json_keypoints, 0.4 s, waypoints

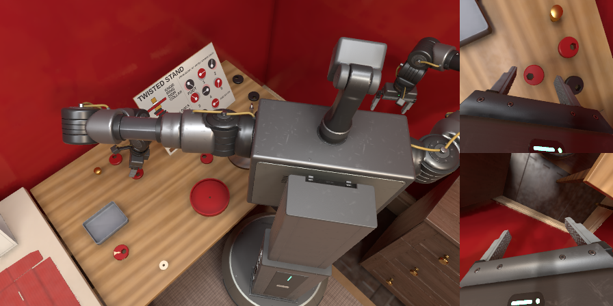R 505 -329 187, 0 0 -100, 0 100 0, 110. L 150 653 76, -11 40 -91, 97 26 0, 76. Base. Camera -400 162 1210, 50 9 -86, 16 -99 -1
{"right": {"points": [505.1, -328.7, 307.1, 505.0, -393.7, 187.1, 505.1, -263.7, 187.1]}, "left": {"points": [162.7, 605.7, 185.5, 196.4, 665.9, 76.1, 103.4, 640.7, 76.0]}, "base": [0.0, 0.0, 0.000]}

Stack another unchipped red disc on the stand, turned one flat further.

{"right": {"points": [505.0, -329.1, 306.9, 505.0, -394.1, 186.9, 505.1, -264.1, 186.9]}, "left": {"points": [163.6, 607.2, 125.9, 195.7, 668.2, 16.5, 103.5, 640.3, 16.3]}}
